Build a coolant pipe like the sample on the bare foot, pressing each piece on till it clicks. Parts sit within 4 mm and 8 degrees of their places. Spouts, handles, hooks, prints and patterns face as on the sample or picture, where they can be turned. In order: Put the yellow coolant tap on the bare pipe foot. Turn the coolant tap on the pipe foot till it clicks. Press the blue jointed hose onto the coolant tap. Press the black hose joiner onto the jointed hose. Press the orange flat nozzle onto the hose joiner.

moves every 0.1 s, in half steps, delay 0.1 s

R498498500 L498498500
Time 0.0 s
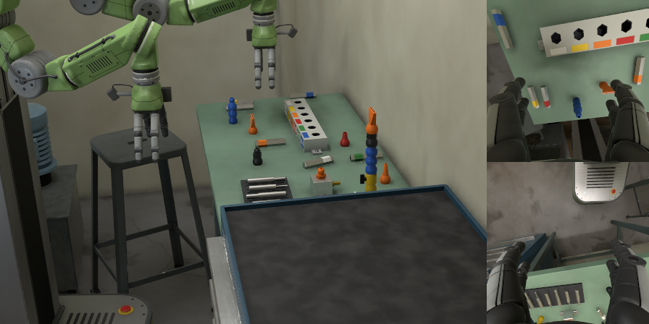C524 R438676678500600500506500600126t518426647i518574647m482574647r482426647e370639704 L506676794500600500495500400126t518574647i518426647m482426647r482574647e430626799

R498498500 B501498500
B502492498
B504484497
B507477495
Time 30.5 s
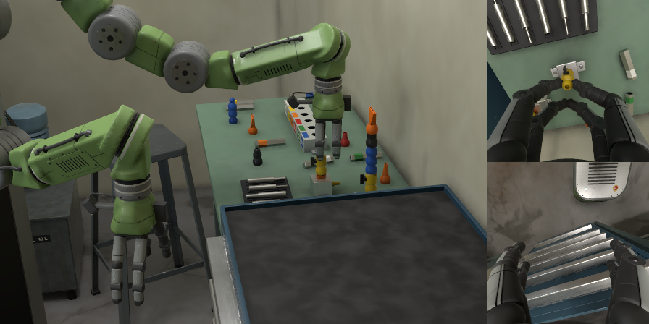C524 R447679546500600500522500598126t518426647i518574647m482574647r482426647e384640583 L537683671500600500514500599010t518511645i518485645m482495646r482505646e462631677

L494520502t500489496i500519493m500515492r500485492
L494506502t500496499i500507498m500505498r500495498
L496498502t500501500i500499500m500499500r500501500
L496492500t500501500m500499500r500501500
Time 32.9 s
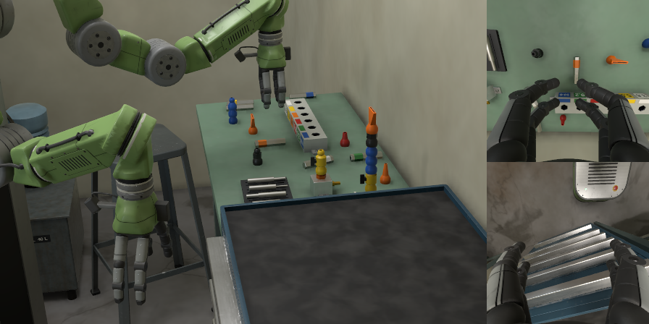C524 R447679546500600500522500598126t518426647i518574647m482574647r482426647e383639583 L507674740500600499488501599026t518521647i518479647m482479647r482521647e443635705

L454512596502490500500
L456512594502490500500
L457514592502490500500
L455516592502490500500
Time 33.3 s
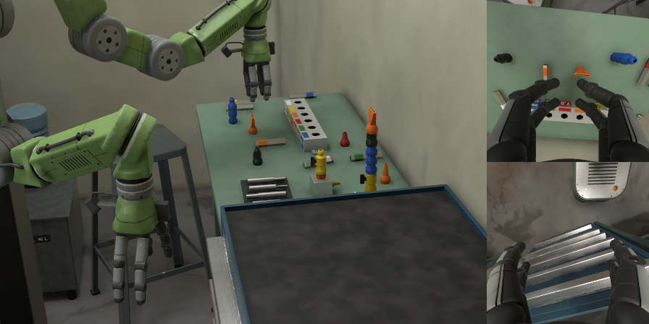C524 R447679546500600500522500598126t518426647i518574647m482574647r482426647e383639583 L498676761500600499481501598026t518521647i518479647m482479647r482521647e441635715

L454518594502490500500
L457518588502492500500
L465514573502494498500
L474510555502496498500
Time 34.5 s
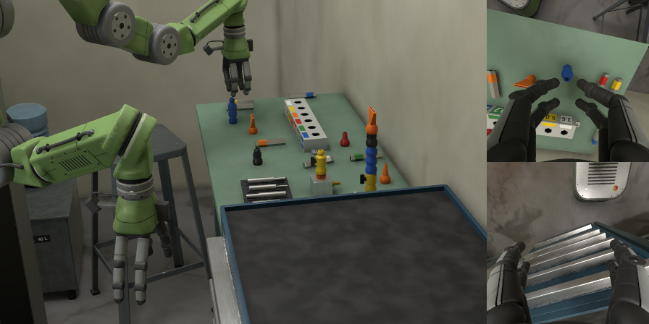C524 R447679546500600500522500598126t518426647i518574647m482574647r482426647e383639583 L485683789500600500472500596026t518521647i518479647m482479647r482521647e438631729

L498534496t500495500i500506500m500506500r500494500
L498530498t500495500i500506500m500506500r500494500
L498518498t500495500i500506500m500506500r500494500
Lt500499500i500501500m500506500r500494500
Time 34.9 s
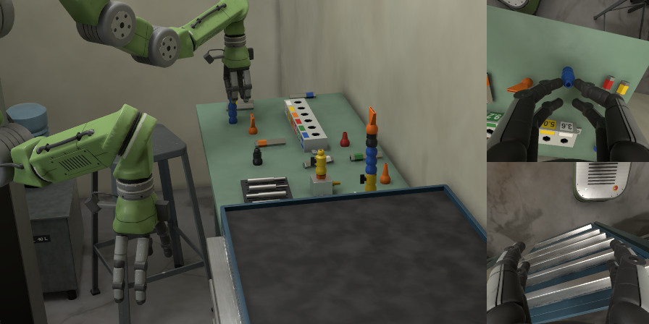C524 R447679546500600500522500598126t518426647i518574647m482574647r482426647e383639583 L486689789500600500472500596014t518515647i518485647m482486647r482514647e438632729

Li500501499m500506499r500494499
Lm500506500r500494500
Lt500495498i500508497m500505497r500495497
Lt500488496i500517494m500512494r500488494
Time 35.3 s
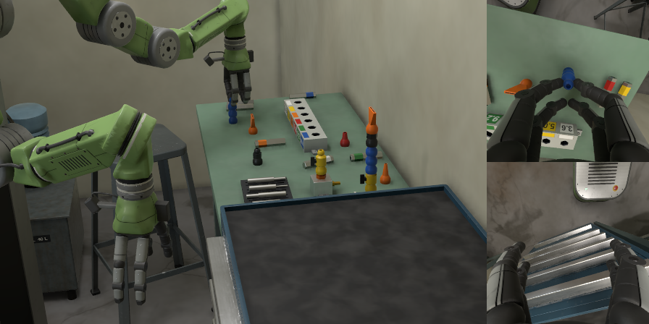C524 R447679546500600500522500598126t518426647i518574647m482574647r482426647e383639583 L486690789500600500472500596013t518515647i518486647m482492647r482507647e437633729

Lt500483493i500524489m500520489r500480489
Lt500483492i500525488m500520489r500480489
Lt500483492
hold
L498486500
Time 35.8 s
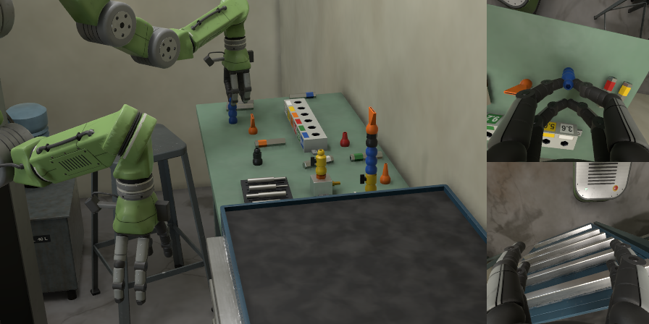C524 R447679546500600500522500598126t518426647i518574647m482574647r482426647e383639583 L486690789500600500472500596009t518513646i518488647m482495645r482505645e437633729

L498464500
L502450490500498500500
L507448472500496500500
L518452449500494500500
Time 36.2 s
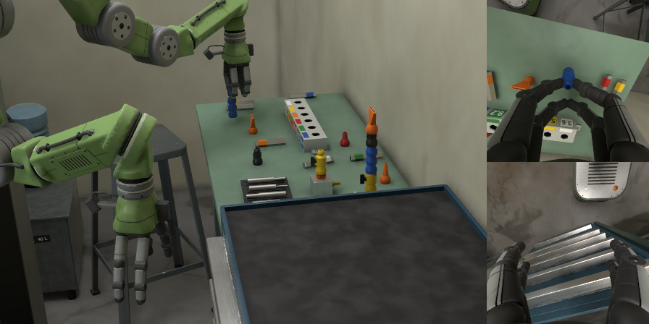C524 R447679546500600500522500598126t518426647i518574647m482574647r482426647e383639583 L486684788500600500472500596009t518513646i518488647m482495645r482505645e438632728

L529456425500490500500
L535462411500488500500
L538466405498486502500
L538472403498486502500
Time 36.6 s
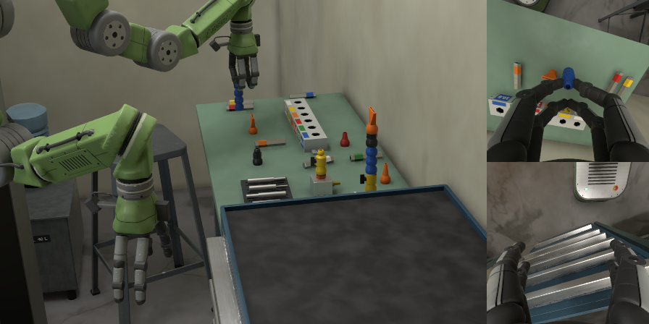C524 R447679546500600500522500598126t518426647i518574647m482574647r482426647e383639583 L492675774501600501465499594009t518513646i518488647m482495645r482505645e439633721

L540474403498488500500
L540476403498488500500
L540478403498486500500
L542480401498486500500
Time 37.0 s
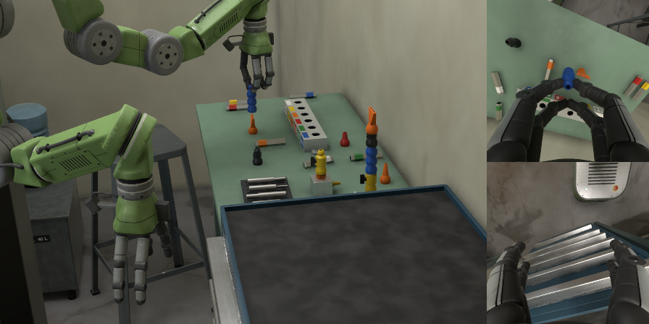C524 R447679546500600500522500598126t518426647i518574647m482574647r482426647e383639583 L500669754500600501456499590009t518513646i518488647m482495645r482505645e441631711

L542480403498488500500
L542482403498488500500
L540484403498488500500
L540484403498488500500
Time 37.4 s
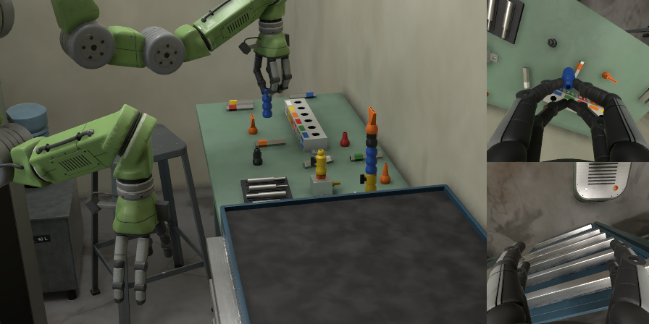C524 R447679546500600500522500598126t518426647i518574647m482574647r482426647e383639583 L510665733500600501447499585009t518513646i518488647m482495645r482505645e444627702

L542486405498488500500
L542486405498488498500
L542486405500488498500
L542488403500488500500
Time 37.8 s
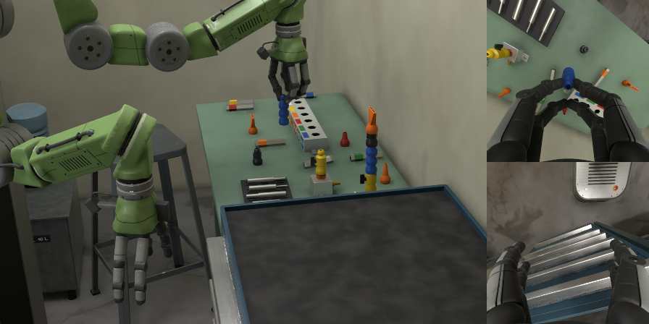C524 R447679546500600500522500598126t518426647i518574647m482574647r482426647e383639583 L519663712500600500440500580009t518513646i518488647m482495645r482505645e448623694

Re502502500 L542488403498490500500e529464463
L542490403498490500500
L542492403500490498500
L539494413500492498500
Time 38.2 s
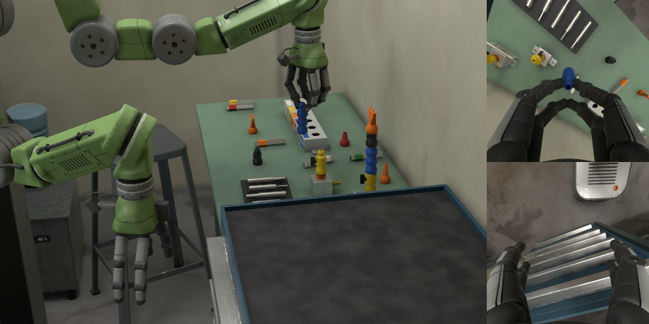C524 R447679546500600500522500598126t518426647i518574647m482574647r482426647e383639583 L529661691499600500433499574009t518513646i518488647m482495645r482505645e455616686

L531492431498494498500
L518494455498496498500
L507496480
hold
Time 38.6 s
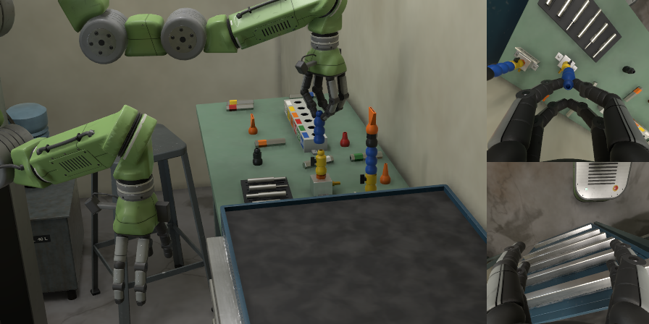C524 R447679546500600500522500598126t518426647i518574647m482574647r482426647e383639583 L536660675500600500430500571009t518513646i518488647m482495645r482505645e460612679

hold
hold
hold
L498514500
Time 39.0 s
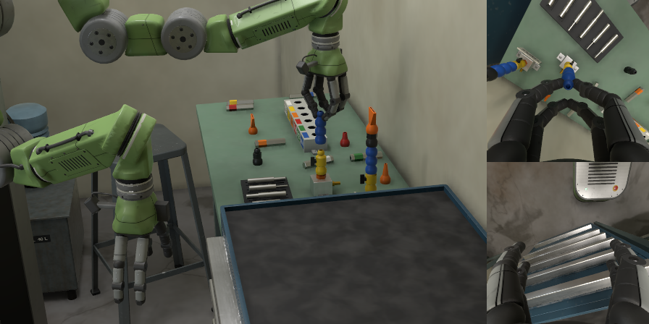C524 R447679546500600500522500598126t518426647i518574647m482574647r482426647e383639583 L536660675500600500430500571009t518513646i518488647m482495645r482505645e461612679

L496530500
L496534500
L496530500
L496526500
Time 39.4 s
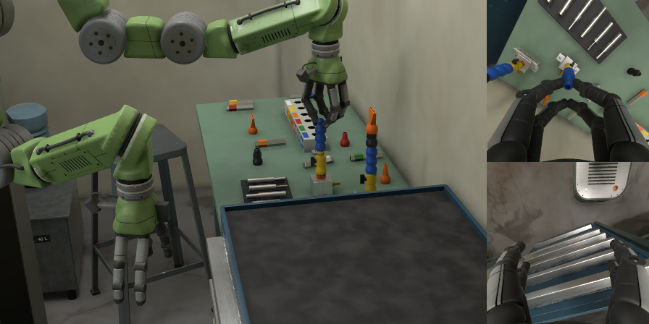C524 R447679546500600500522500598126t518426647i518574647m482574647r482426647e383639583 L536665675500600500430500571009t518513646i518488647m482495645r482505645e460615679

L494526502
L492532502
L492542502
L492542502
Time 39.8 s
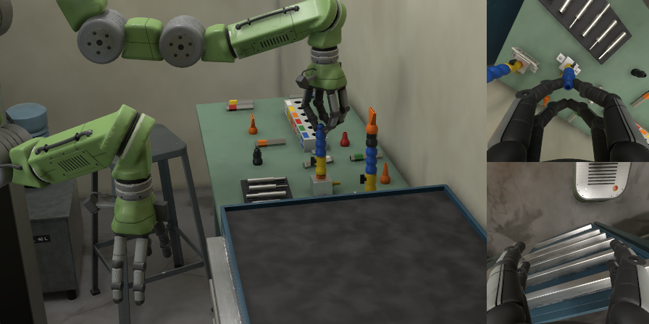C524 R447679546500600500522500598126t518426647i518574647m482574647r482426647e383639583 L536667675502600500430501571009t518512646i518488646m482495645r482505645e460617679

hold
hold
L494526502t500492497i500513495m500510495r500490495
L496514502t500500501i500501500m500501500r500499500
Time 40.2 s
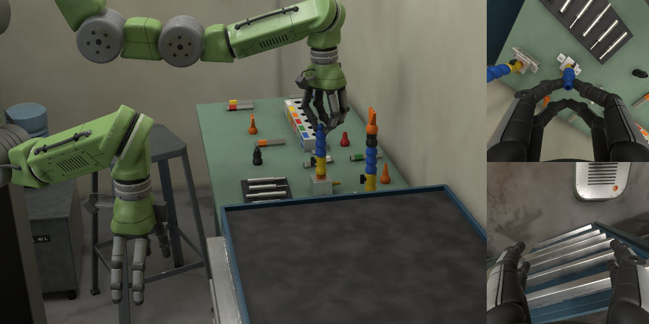C524 R447679546500600500522500598126t518426647i518574647m482574647r482426647e384639583 L536668675502600499430502571009t518512646i518487646m482495645r482505645e460617679

L496504500t500501500i500499500m500499500r500501500
L496496500t500502500i500499500m500499500r500501500
L498494500502498500500t500502499i500498500m500498499r500502499
L496490500t500503500i500497500m500498500r500502500
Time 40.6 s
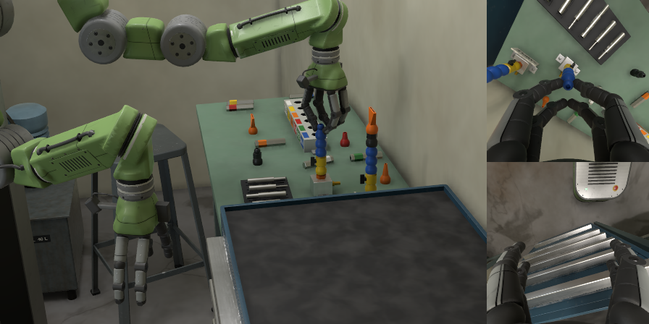C524 R447679546500600500522500598126t518426647i518574647m482574647r482426647e384639583 L536667675500600500430500571012t518514646i518486646m482493646r482507646e460616679

L496472500t500508500i500493500m500488500r500512500
L494458502t500508501i500495501m500488501r500512501
L485454515500498500500t500504501r500510501
L471464535500496500500t500499501
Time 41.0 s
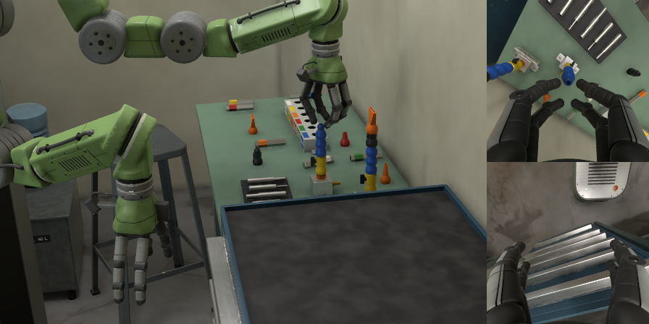C524 R447679546500600500522500598126t518426647i518574647m482574647r482426647e383639583 L536662675500600500429500570025t518522646i518480646m482484646r482515646e460613679

L456488556500492500500t500498500m500498500e469518523
L441512570500490500500r500502500e457534528
L437532574500488502500m500499500r500501500
L439544572500490502500
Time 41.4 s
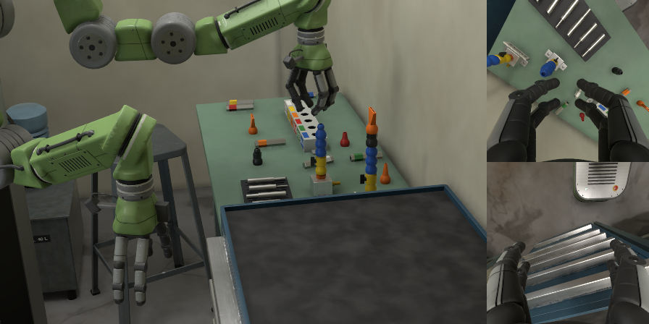C524 R447679546500600500522500598126t518426647i518574647m482574647r482426647e383639583 L528660686501600500425500567025t518521647i518479647m482480646r482520647e452616684

L441556568500490502500
L444562564500492500500
L446564560502492500500
L446566558502492500500
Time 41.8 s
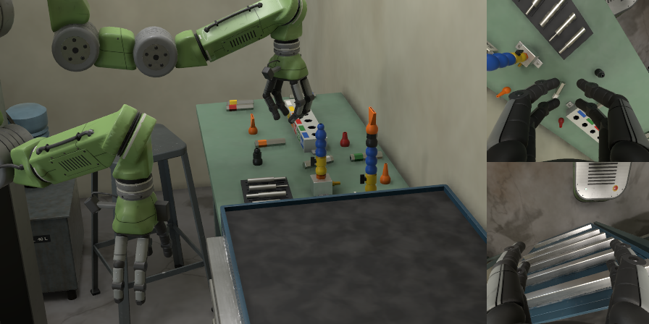C524 R447679546500600500522500598126t518426647i518574647m482574647r482426647e383639583 L515671701500600500421501561025t518521647i518479647m482479646r482521647e441626689

L446566558500492500500
L448564556500494500500
L456552548502496500500
L467538535502496500500
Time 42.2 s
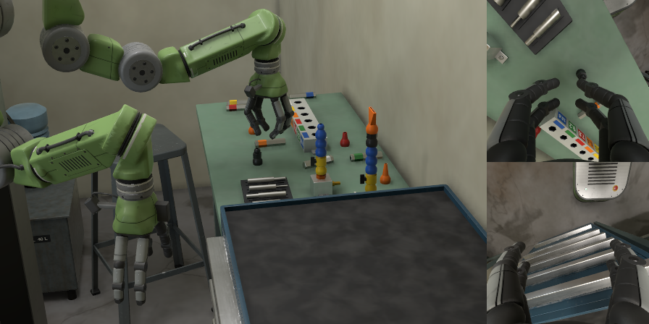C524 R447679546500600500522500598126t518426647i518574647m482574647r482426647e383639583 L504685714500600500417501556025t518521647i518479647m482479646r482521647e431635691

L481520517
hold
hold
hold
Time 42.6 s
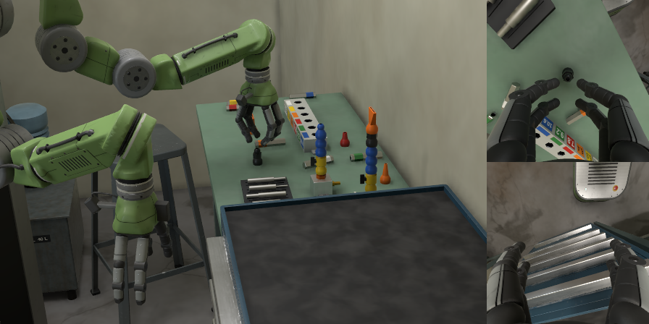C524 R447679546500600500522500598126t518426647i518574647m482574647r482426647e383639583 L500691719500600500416500555025t518521647i518479647m482479646r482521647e428637692

L498498500
L498500500t500497500i500504500m500502500r500497500
L498512500t500495500i500506500m500504500r500495500
L498522500t500495500m500504500r500495500
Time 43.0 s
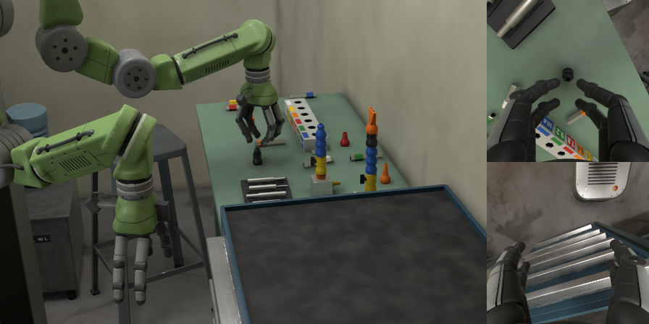C524 R447679546500600500522500598126t518426647i518574647m482574647r482426647e383639583 L500691719500600500416500555022t518519647i518481647m482480646r482520647e428637692

L498528500t500495500i500506500m500504500r500495500
L500526500500500500500t500495500i500506500m500504500r500495500
L498516500t500495500i500506500m500504500r500495500
L498504500t500501500i500501499m500504500r500495500
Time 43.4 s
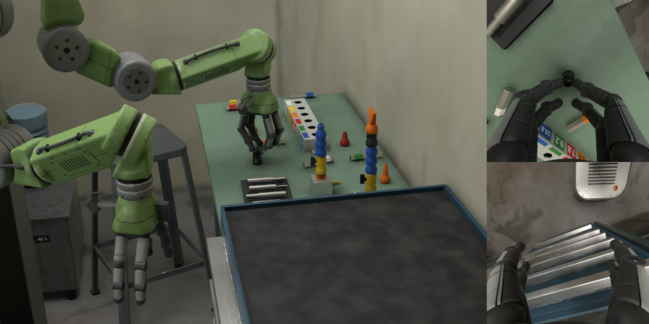C524 R447679546500600500522500598126t518426647i518574647m482574647r482426647e383639583 L500697719500600500417500555011t518514647i518486647m482485646r482514647e428639692

Lt500500499i500501499m500505500r500495500
Lr500495500
Lm500505500r500495500
Lt500500501m500505500r500495500
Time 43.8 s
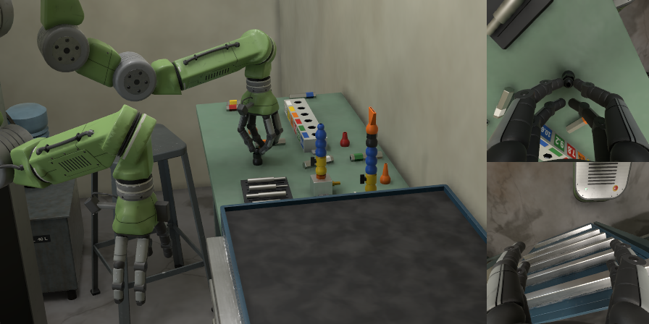C524 R447679546500600500522500598126t518426647i518574647m482574647r482426647e383639583 L500697719500600500417500555013t518515646i518486647m482490646r482508647e428639692

Lm500505500
Lt500498499i500505498m500503498r500496498
L498496500t500491496i500513495m500511494r500488493
L498476500t500485493i500521490m500519489r500480488
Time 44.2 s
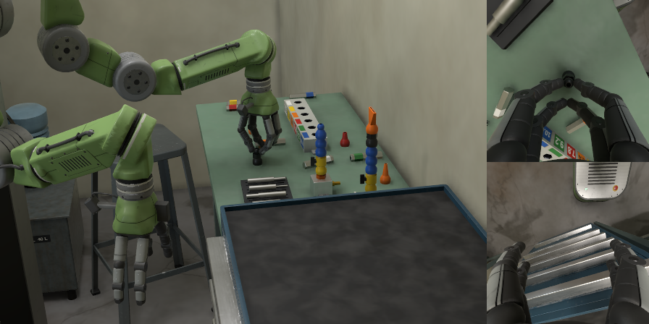C524 R447679546500600500522500598126t518426647i518574647m482574647r482426647e383639583 L500697719500600500417500555012t518515647i518487647m482492647r482505647e428639692

L500452498t500484492i500523489m500522488r500478487
L508434488500498500500t500484493
L517426477500494500500m500521489
L527420463500492500500
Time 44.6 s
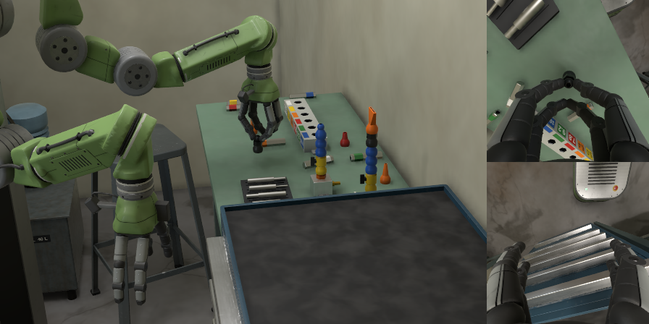C524 R447679546500600500522500598126t518426647i518574647m482574647r482426647e383639583 L501686717500600500416500554010t518514646i518488646m482494645r482504646e428636692

L538420453498490500500
L544424446498488500500e546458492
L546428444500486500500
L548434440500486500500
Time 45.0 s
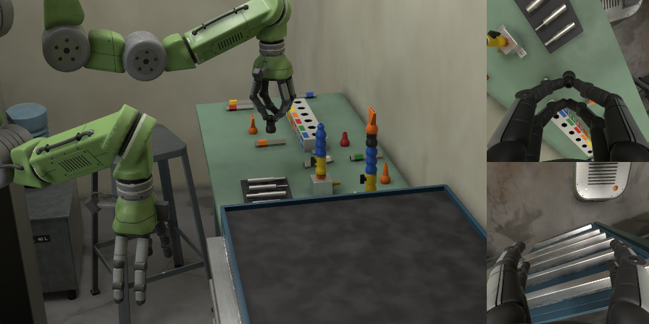C524 R447679546500600500522500598126t518426647i518574647m482574647r482426647e383639583 L510670707500600500412500547010t518514646i518488646m482494645r482504646e435627690

L548436436498486500500
L551442434498486500500
L553446432500486500500
L557454428500486500500
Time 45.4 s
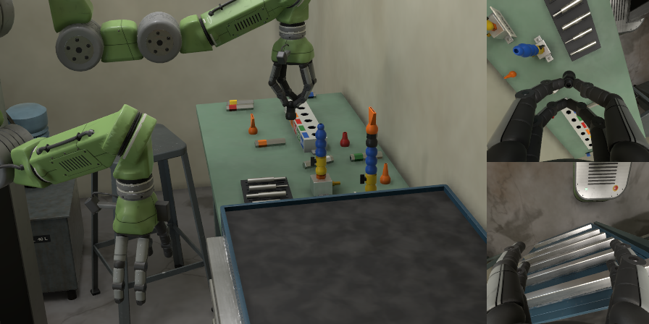C524 R447679546500600500522500598126t518426647i518574647m482574647r482426647e383639583 L521657693500600500407500537010t518514646i518488646m482494645r482504646e446616687

L557466428500488498500
L548480438500490498500
L536490453498492498500
L517496477
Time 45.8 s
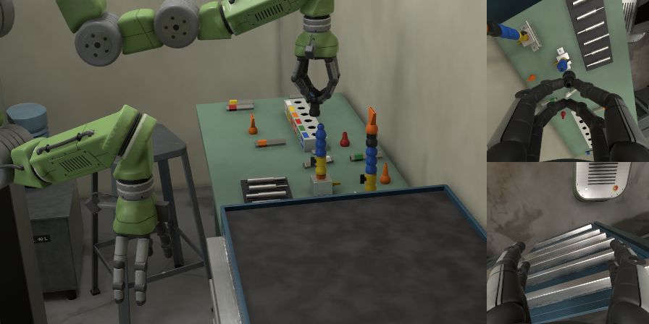C524 R447679546500600500522500598126t518426647i518574647m482574647r482426647e383639583 L533651678499600501404499529010t518514646i518488646m482494645r482504646e457606681

L502498494
hold
hold
hold
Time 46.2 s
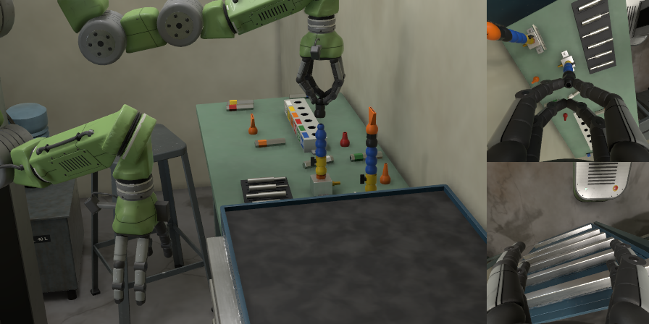C524 R447679546500600500522500598126t518426647i518574647m482574647r482426647e383639583 L534651676500600500404500528010t518514646i518488646m482494645r482504646e459605679

hold
hold
L500500500
hold
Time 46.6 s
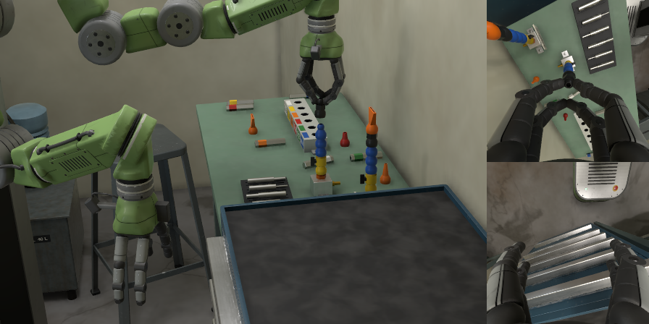C524 R447679546500600500522500598126t518426647i518574647m482574647r482426647e383639583 L535651676500600500404500528010t518514646i518488646m482494645r482504646e459605680

hold
hold
L496512500
L496528500
L496532500
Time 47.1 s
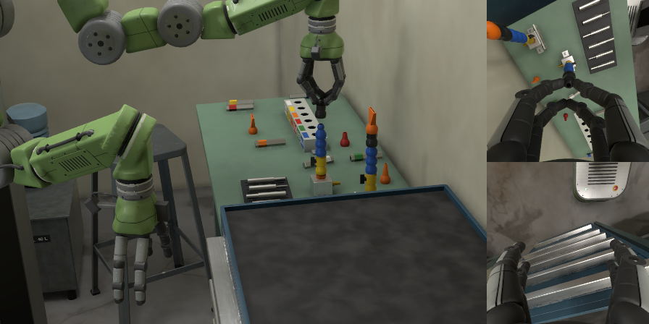C524 R447679546500600500522500598126t518426647i518574647m482574647r482426647e383639583 L535652676500600500404500528010t518514646i518488646m482494645r482504646e459606679

L498530500
L496528500
L494526500
L492532502e500524500
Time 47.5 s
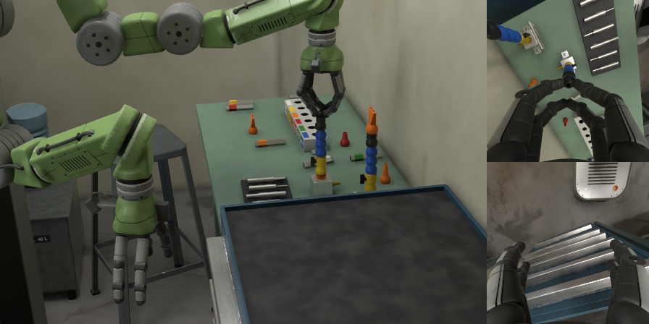C524 R447679546500600500522500598126t518426647i518574647m482574647r482426647e383639583 L535658676501600500404501528010t518514646i518488646m482494645r482504646e458610680

L492540502e500526500
L494540504e498522498
L494540504e498516498
Le498516496
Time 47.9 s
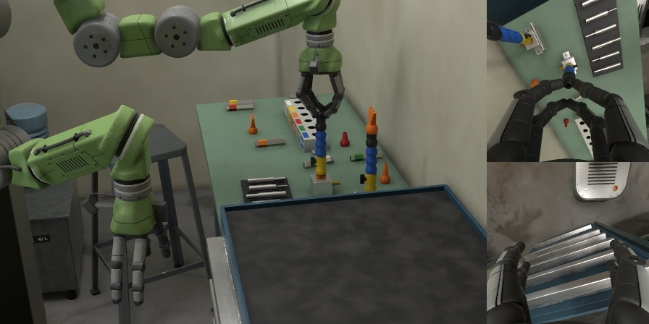C524 R446679546500600500522500598126t518426647i518574647m482574647r482426647e384639583 L534659676503600498404503528010t518513645i518487645m482494645r482504646e458611680

hold
L494536502t500489496i500518494m500516492r500484492
L494524502t500496499i500506499m500506498r500494498
L496512502t500501500i500500501m500499500r500501500
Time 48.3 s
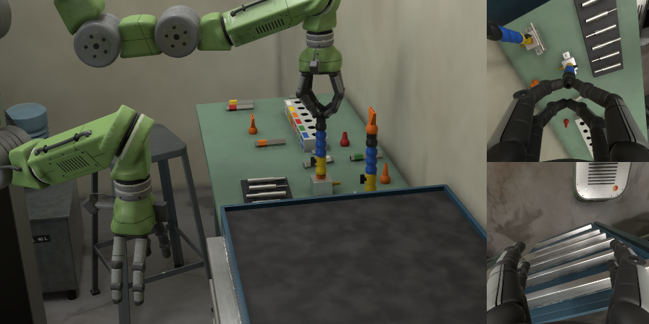C524 R447679546500600500522500598126t518426647i518574647m482574647r482426647e384640583 L534659676502600498404503528010t518513645i518487645m482493645r482504646e458611680

L498502502i500499500m500499500
L498496500t500502499i500498500m500498499r500501499
L498492500t500502500i500497500m500498499r500502499
L496488500502500500500t500506500i500494500m500493500r500507500
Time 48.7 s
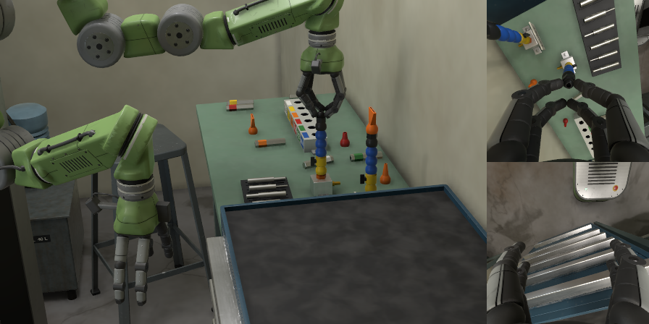C524 R448679546500600500522500598126t518426647i518574647m482574647r482426647e384640583 L535658676500600499404500528014t518516645i518485645m482491646r482506646e458610680

L496476502t500508501i500493501m500489501r500514501
L494466506t500506501i500496501
L489472532500494500500t500501501
L482486559500488500500i500500501m500497500r500504500
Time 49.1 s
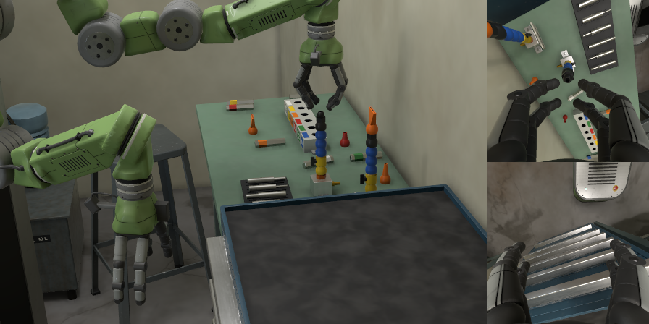C524 R447679546500600500522500598126t518426647i518574647m482574647r482426647e383639583 L534653678500600500404500528028t518523646i518479646m482481646r482518647e459607680

L471504581500486500500t500498500
Re502498498 L464518595500486500500m500499500e477526539
Re502496500 L462528599500486500500e477532539
Re502496500 L460532597500486500500e477530537
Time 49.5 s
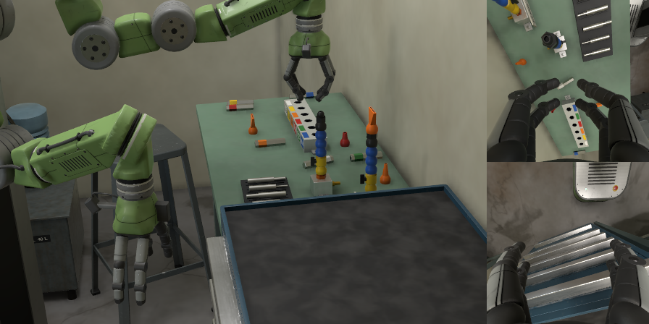C524 R447679546500600500522500598126t518426647i518574647m482574647r482426647e383639583 L528655696500600500402500517026t518521646i518479647m482479646r482521646e454610687

L460534595502486500500
L459538593502488500500
L459540591500488502500
L459540591500488502500
